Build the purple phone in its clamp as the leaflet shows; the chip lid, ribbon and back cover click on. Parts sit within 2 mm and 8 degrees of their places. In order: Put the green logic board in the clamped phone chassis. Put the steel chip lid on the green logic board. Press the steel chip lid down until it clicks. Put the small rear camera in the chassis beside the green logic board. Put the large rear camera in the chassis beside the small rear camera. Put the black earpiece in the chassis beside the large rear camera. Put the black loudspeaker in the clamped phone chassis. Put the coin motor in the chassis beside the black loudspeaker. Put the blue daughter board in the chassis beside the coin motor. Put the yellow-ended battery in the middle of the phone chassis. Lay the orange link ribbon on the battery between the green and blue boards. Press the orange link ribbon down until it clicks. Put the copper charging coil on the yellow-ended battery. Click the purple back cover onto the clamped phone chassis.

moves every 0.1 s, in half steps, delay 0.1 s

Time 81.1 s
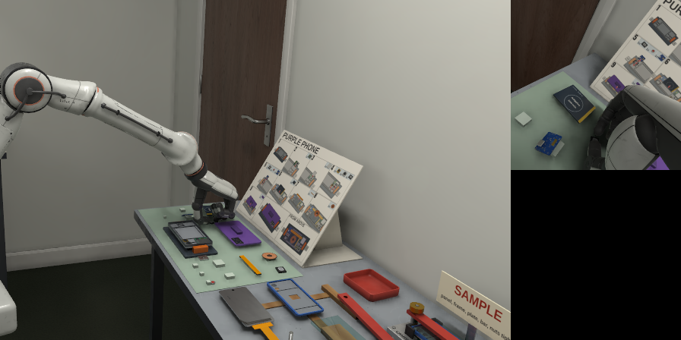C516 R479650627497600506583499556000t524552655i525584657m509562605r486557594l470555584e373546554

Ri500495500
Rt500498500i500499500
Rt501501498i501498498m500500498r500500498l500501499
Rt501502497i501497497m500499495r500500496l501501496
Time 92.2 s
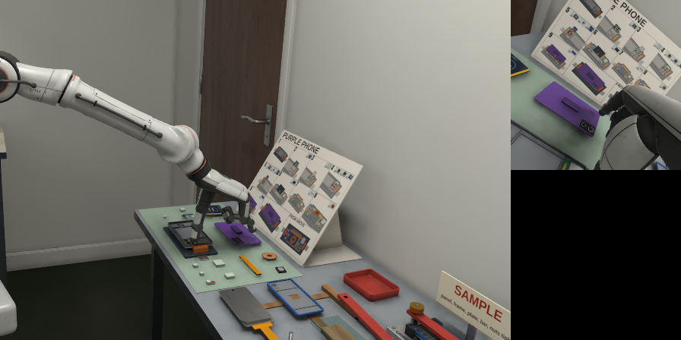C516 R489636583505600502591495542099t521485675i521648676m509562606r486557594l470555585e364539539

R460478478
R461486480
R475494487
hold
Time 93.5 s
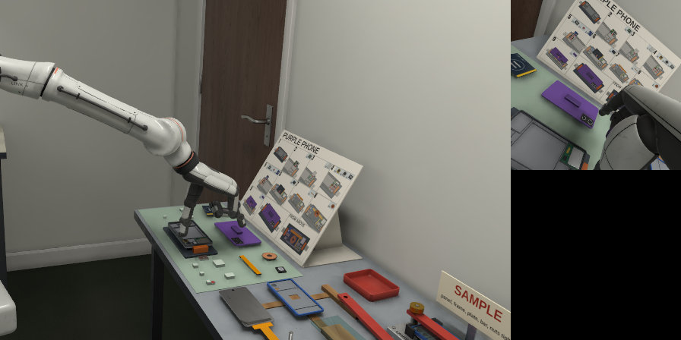C516 R483632580505600502591495542099t521485675i521648676m509562606r486557594l470555585e356536536

R531516515
R522516510
R511514506
R503510503
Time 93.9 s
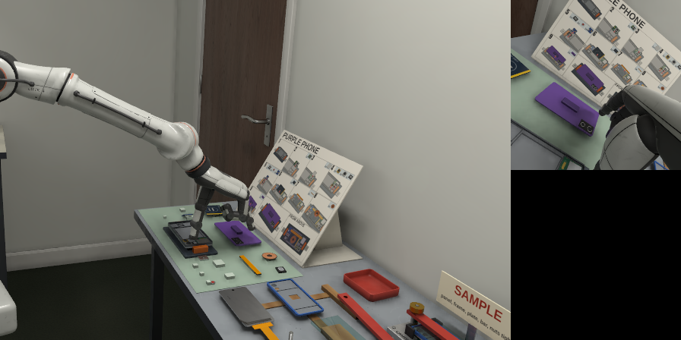C516 R489635583504600502591495542099t521485675i521648676m509562606r486557594l470555585e363539539

R500506500
R499506498
R499504498
R498502501
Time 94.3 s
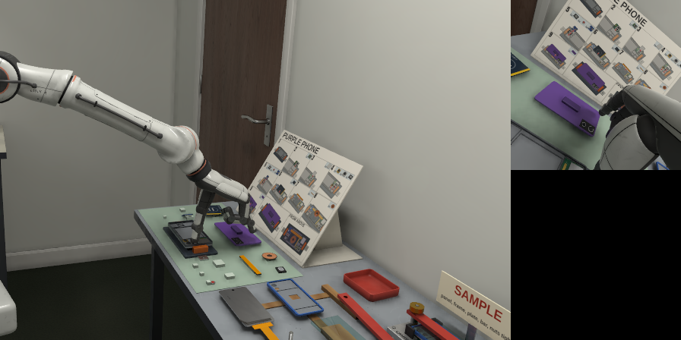C516 R489637584505600502591495542099t521485675i521648676m509562606r486557594l470555585e365539539

R496500502
R496500502t500499500
R496498502
R497500503t501500500
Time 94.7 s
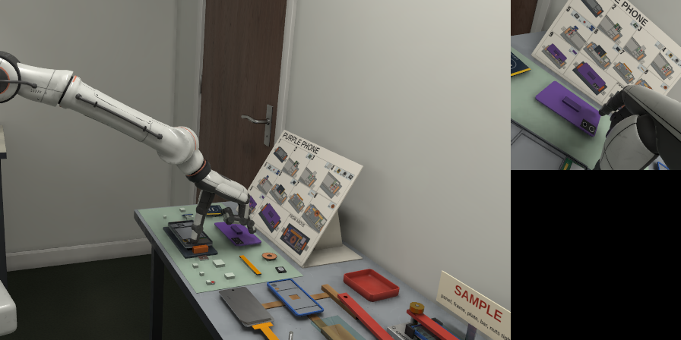C516 R489637584505600502591495542100t521484675i521648676m509562606r486557594l470555585e365539539

R495500504
hold
R498498501t502501500
R500492500
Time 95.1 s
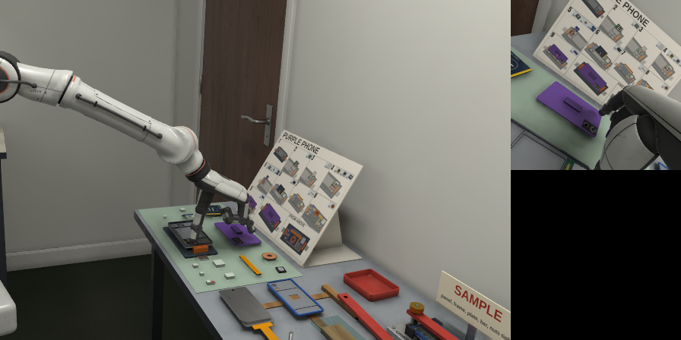C516 R489637585505600502591495542100t520484675i521648676m509562606r486557594l470555585e365539539

R497484497
R483476486
R471474473
R466478467t499499500
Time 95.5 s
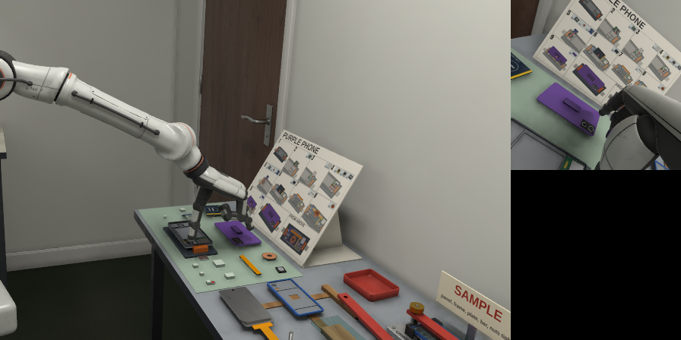C516 R488635584505600502591495542099t522485675i521648676m509562606r486557594l470555585e362539539

R468486468
R479492481
hold
hold
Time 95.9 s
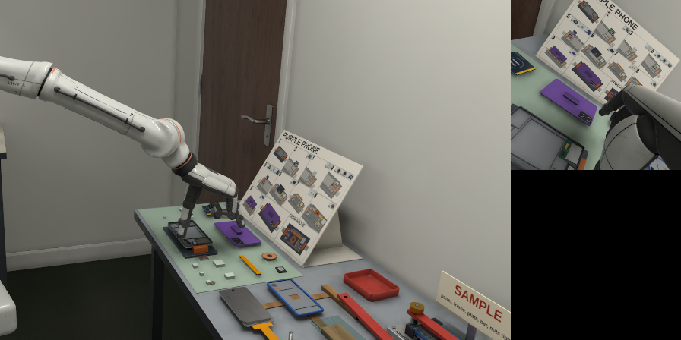C516 R481632578506600503591494542100t521484675i521648676m509562606r486557594l470555585e355536536

hold
hold
hold
R503494497t500510502i500490502
R507490495t500515502i500485502
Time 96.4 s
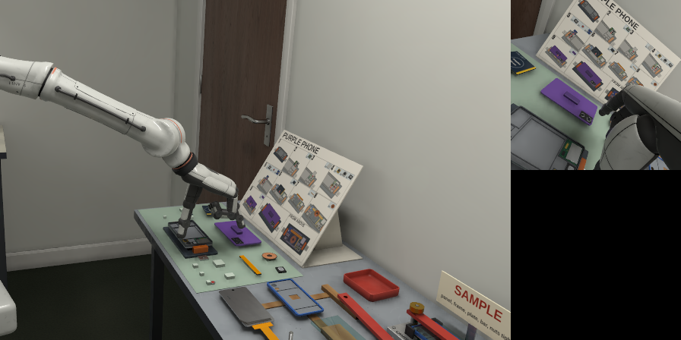C516 R481632578505600502591495542100t521484675i521648676m509562606r486557594l470555585e355536536

R510486493t500516501i500484501
R513486490500502500500t500512500i500488500
R517486488t500511500i500489500
R519488487500504500500t500513500i500488500
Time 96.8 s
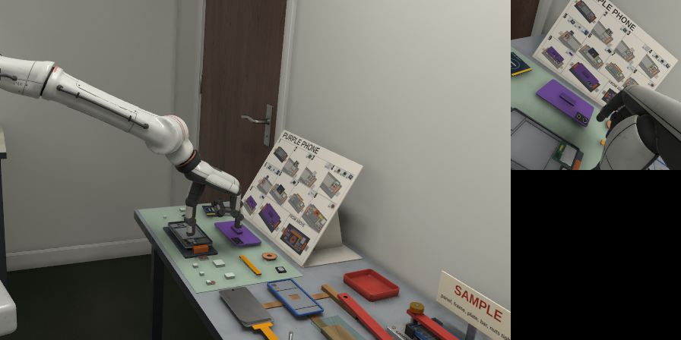C516 R483630577505600502591495542074t521501677i521631678m509562606r486557594l470555585e357537536

R522490486501504502500t500512500i500488500
R526490484501504502500t500510500i500488494
R530490483t500509496i500488486
R532490479500504500500t500509489i502488480
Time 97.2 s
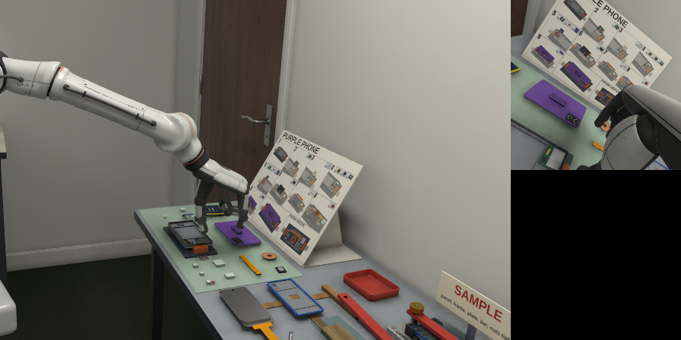C516 R489627573504600503592496539049t521517677i521612676m509562606r486557594l470555585e360538536

R536492478503506501500t501510483i502490486
R536494478503506501500t500505488i502490493
R540496476500506500500t501504490i501491499
R540498476500506500500t502508494i501494500
